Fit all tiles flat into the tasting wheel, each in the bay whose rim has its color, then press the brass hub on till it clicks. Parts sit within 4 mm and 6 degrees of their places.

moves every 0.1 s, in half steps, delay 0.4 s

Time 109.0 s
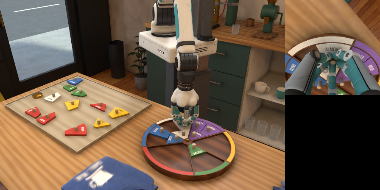C528 R538648466500600500560500420014t500486646i514495646m509513646r491512647l487496646e533506530

R500476502
R495466503l499500500
R489462506t500497500i502499500m501501500r499502500l498499500
R469466515t500495500i503499500m502503500r498503500l496499500
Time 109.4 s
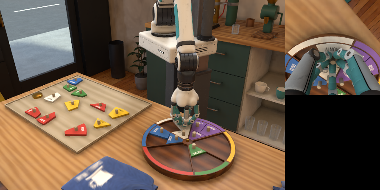C528 R538648466500600500560500420017t500484646i516495646m511514646r490513646l485495646e533506530

R447472526500502500500r498503500
R421480536500504500500
R402488545500504500500
R391494552500504500500
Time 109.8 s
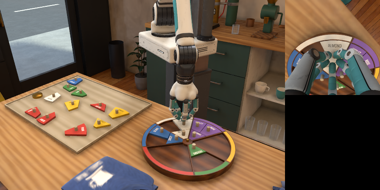C528 R536641467500600500560500420018t500483646i517495646m510514647r490514646l484495647e532502533

R386498553
R384498553500504502500
R384498553502504502500
R384498555502504500500
